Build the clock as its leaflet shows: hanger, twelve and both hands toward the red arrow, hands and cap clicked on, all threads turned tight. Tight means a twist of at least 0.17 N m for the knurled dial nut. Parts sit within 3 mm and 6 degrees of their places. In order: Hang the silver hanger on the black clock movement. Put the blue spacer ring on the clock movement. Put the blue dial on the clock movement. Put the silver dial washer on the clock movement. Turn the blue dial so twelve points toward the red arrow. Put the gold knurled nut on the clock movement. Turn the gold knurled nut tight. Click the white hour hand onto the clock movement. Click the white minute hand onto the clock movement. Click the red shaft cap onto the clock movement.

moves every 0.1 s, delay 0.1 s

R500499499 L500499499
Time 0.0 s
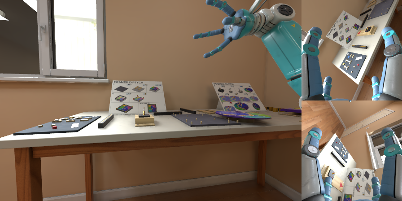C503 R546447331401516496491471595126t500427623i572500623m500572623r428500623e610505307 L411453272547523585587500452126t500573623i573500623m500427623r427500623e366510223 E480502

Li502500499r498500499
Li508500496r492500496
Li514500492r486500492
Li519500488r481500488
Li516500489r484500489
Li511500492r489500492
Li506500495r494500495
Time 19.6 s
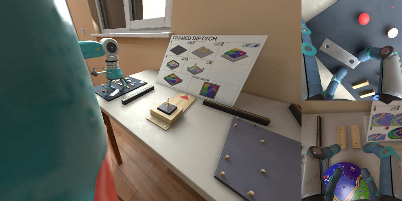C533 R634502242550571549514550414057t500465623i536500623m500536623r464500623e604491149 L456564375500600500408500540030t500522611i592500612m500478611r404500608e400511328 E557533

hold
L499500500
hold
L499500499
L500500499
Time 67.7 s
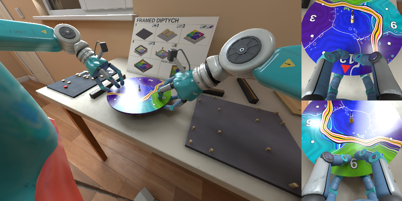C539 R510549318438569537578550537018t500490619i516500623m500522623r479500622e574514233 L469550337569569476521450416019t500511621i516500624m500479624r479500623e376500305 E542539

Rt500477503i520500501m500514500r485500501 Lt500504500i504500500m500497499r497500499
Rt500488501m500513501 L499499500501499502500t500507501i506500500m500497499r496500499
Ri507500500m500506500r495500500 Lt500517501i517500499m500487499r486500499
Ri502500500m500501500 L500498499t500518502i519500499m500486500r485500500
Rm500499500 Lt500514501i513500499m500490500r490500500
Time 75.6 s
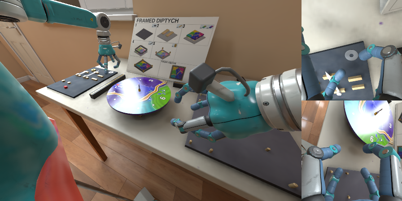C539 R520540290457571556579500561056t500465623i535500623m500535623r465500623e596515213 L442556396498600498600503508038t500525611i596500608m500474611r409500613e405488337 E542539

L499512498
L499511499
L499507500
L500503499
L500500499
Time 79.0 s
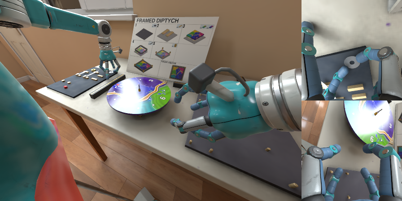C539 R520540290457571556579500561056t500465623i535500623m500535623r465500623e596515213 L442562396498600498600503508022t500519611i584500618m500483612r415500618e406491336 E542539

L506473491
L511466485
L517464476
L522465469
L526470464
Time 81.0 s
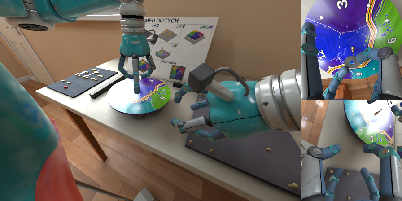C539 R520540290457571556579500561056t500465623i535500623m500535623r465500623e596515213 L489538328500600500600500508022t500519611i582500619m500483612r417500619e418494341 E542539

hold
L499499499
hold
L499501500t500497499i501500499
L499504500i502500498m500505497r495500497
L499507500t500498499
L500509500r494500496
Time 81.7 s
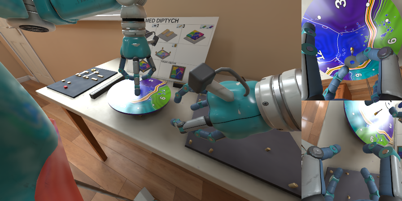C539 R520540290457571556579500561056t500465623i535500623m500535623r465500623e596515213 L490540328500600500600500507022t500519611i582500619m500484611r416500618e418495340 E542539

L500511499i502500499m500504498
L499511499i503500499r496500497
L499508500i503500499m500503498
L500505500i502500499r498500498
L500502499i503500497
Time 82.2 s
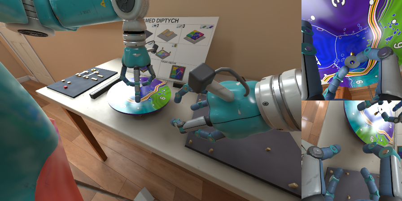C539 R520540290457571556579500561056t500465623i535500623m500535623r465500623e596515213 L490546328500600500600500507022t500519612i587500616m500484611r411500615e418497339 E542539

Li504500497
hold
Lr496500497
hold
L500500500
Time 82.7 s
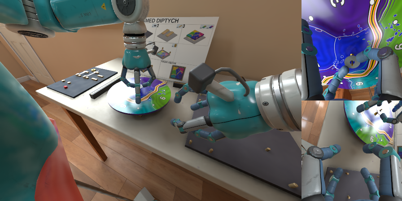C539 R520540290457571556579500561056t500465623i535500623m500535623r465500623e596515213 L490546328500600500600500507022t500519611i590500614m500484611r412500616e418497339 E542539

hold
L499501500
L499503500
L499504500
L500503499
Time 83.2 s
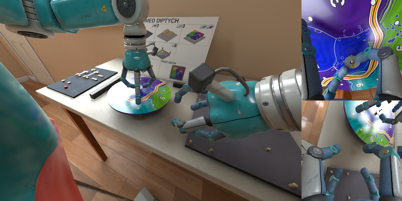C539 R520540290457571556579500561056t500465623i535500623m500535623r465500623e596515213 L490548328500600500600500507022t500519611i591500613m500484611r410500614e418498339 E542539

L500503499
L500503499
L500503500
L500503500
L499503499
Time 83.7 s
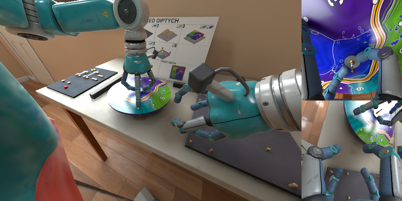C539 R520540290457571556579500561056t500465623i535500623m500535623r465500623e596515213 L490550328500600500600500507022t500519611i591500613m500484611r410500614e418499338 E542539

L499503499
hold
hold
Li501500499m500502499r499500499
L499500500t500499500i499500500m500501500r499500500
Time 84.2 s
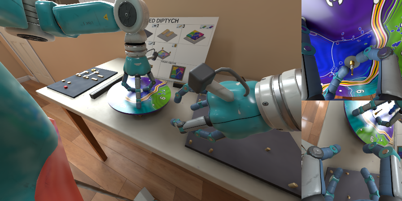C539 R520540290457571556579500561056t500465623i535500623m500535623r465500623e596515213 L490551328500600500600500507022t500519611i592500612m500484611r409500613e418500338 E542539

Lt500501500i499500500m500499500
L499499500t500503500m500498500
L499493500t500504500i501500499m500496500r499500499
L500487499t500505500m500495500r498500498e501499501
L500484499t500502500r501500501
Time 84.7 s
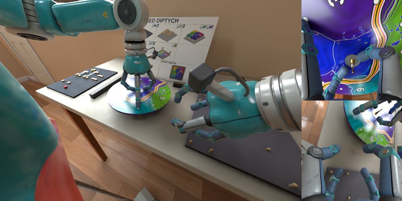C539 R520540290457571556579500561056t500465623i535500623m500535623r465500623e596515213 L490549328500600500600500507028t500522611i589500615m500481611r408500612e418499338 E542539

L499484499i504500497m500496500r499500499
L500489500i506500495r498500498
Lr497500497
Li505500495r497500497
L499499500i503500497
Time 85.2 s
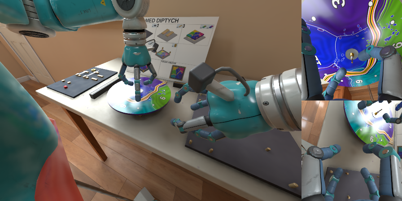C539 R520540290457571556579500561056t500465623i535500623m500535623r465500623e596515213 L490544328500600500600500507033t500524611i592500612m500477611r406500610e418497339 E542539

hold
Lt500505505i500500499m500494505r502500502
Lt500520512i493500504m500479512r510500508
Lt500534513i486500508m500466513r518500512
Lt500542507i484500508m500461507r520500512
Li489500505m500469501r515500508
Lt500518498m500480498
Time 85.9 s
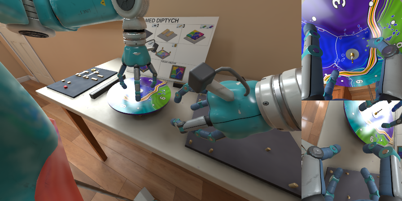C539 R520540290457571556579500561056t500465623i535500623m500535623r465500623e596515213 L490545328500600500600500507095t500555625i578500622m500447625r419500619e418497339 E542539

hold
hold
L500505499
L501510499
L501509499
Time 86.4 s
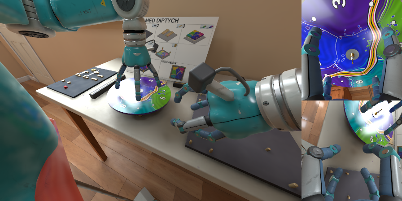C539 R520540290457571556579500561056t500465623i535500623m500535623r465500623e596515213 L490546328500600500600500507126t500573623i573500623m500427623r427500623e418498339 E542539

L501506500
hold
Lm500501500
hold
Lr501500501
L499501500500501500500t500499500
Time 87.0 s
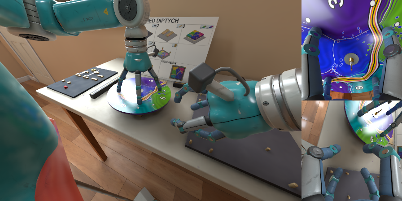C539 R520540290457571556579500561056t500465623i535500623m500535623r465500623e596515213 L490548328500600500600500507126t500573623i573500623m500426623r427500623e418499339 E542539

L499501500500509500500m500502501
L499501500500518500500
L500501500500528500500t500499500r502500501
L500501500500536500500m500502501
L500500500500539500500
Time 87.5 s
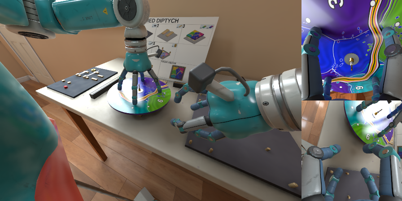C539 R520540290457571556579500561056t500465623i535500623m500535623r465500623e596515213 L490548328500600500598500482126t500573623i573500623m500427623r426500623e418498339 E542539

L499500500499540500500
L499501500499540500500i499500500m500502501
L500501500500540500500m500502501
L500501499500540500500
L499500500500539500500r503500500
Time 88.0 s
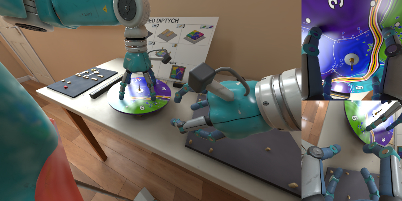C539 R520540290457571556579500561056t500465623i535500623m500535623r465500623e596515213 L490548328500600500560500420126t500573623i573500623m500427623r427500623e419493341 E542539

L499500500500532500500m500503500
L500501499499524500500
L500501499499514500500t500499501
Lm500502501
hold
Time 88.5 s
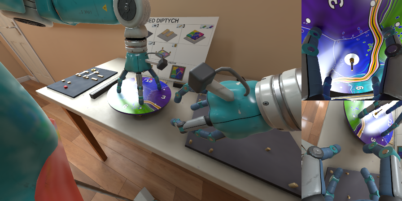C539 R520540290457571556579500561056t500465623i535500623m500535623r465500623e596515213 L490549328500600500512500401126t500573623i573500623m500428623r428500623e419491342 E542539

Lr501500501
Rt500504500i496500500m500496500r504500500 L499500500m500502501
R499500501t500505500 L499496500
R498502502t500505500i496500500m500495500r505500500 L499492500
R497504504t500505500i496500500m500496500r504500500 L498485502500498500500m500500501r500500501
R496506505t500505500i496500500m500496500r504500500 L494479504500493500500t500496500i495500500m500504500r504500500
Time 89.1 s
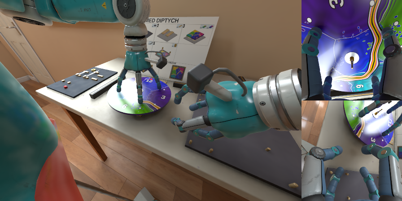C539 R520540290457571556579500561048t500469623i532500623m500531623r469500623e596515213 L490547328500600500512500401126t500572624i572500623m500429623r428500623e419490342 E542539

R495507506t500505500i496500500m500496500r504500500 L487479511500483500500t500488499i488500500m500511499r511500499
R495508506t500505500i496500500m500496500r504500500 L481482517500473500500t500489499i488500500m500510499r511500499
R495508506t500505500i496500500m500496500r504500500 L477487521500465500500t500490499i489500500m500509499r509500499
R495507506t500505500i496500500m500496500r504500500 L475492523501459501500t500493500i489500500m500511500r511500500
R495507506t500505500i496500500m500496500r504500500 L474495523501456501500t500495500i489500500m500512500r512500500
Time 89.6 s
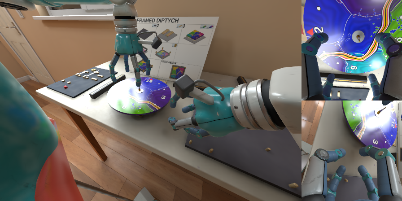C539 R518545294457571556579500561036t500477623i527500623m500526623r474500623e593517215 L483538336500600500549500413107t500560623i560500623m500440623r440500623e410481340 E542539

R496507506t500505500i496500500m500496500r504500500 L475495522500456500500t500495500i489500500m500512500r512500500
R496505505t500505500i496500500m500496500r504500500 L476496522500456500500t500494500i489500500m500511500r511500500
R496502504t500505500i496500500m500496500r504500500 L477497521500456500500t500493500i488500500m500512500r512500500
R498501503t500505500i496500500m500496500r504500500 L477497521501456500500t500492500i488500500m500512500r512500500
R498500502t500505500i496500500m500496500r505500500 L477498521501456501500t500491500i488500500m500512500r512500500
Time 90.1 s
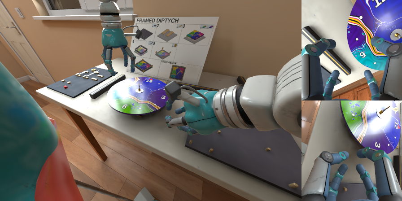C539 R515549297457571556579500561023t500484623i521500623m500520623r480500623e590518217 L469536348500600500598500479082t500551623i544500623m500456623r456500623e399472335 E542539

R498500501t500505500i496500500m500495500r505500500 L477498521500456501500t500491500i488500500m500512500r512500500
R498500502t500504500i495500500m500495500r505500500 L477499521500456500500t500489500i488500500m500512500r512500500
R498500502i495500500m500495500r505500500 L478499521501456500500t500488500i494500500m500506500r505500500
R498499502i495500500m500495500r505500500 L478499520501457500500t500488500i494500500m500506500r506500500
R498499501i495500500m500495500r505500500 L477499520500456500500t500488500
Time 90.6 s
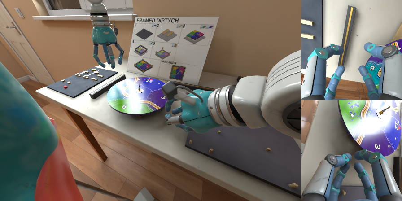C539 R514549299457571556579500561010t500491623i515500623m500514623r486500623e588518218 L457536361500600500581500559051t500536623i528500624m500472623r472500623e393465331 E542539

R498500501i495500500m500496500r504500500 L477500520500456500500t500498499i493500498m500507498r507500498
R498500502t500503498i497500498m500497498r503500498 L477501520500456500500t500497500i499500500m500501500r502500500
R498500502t500506496i492500495m500492495r508500495 L477501521500456501500t500498500
R498500502t500499500i498500500m500499500r501500500 L478501521500456501500
R498500502t500498501 L478502520500456500500i501500500m500499500r499500500
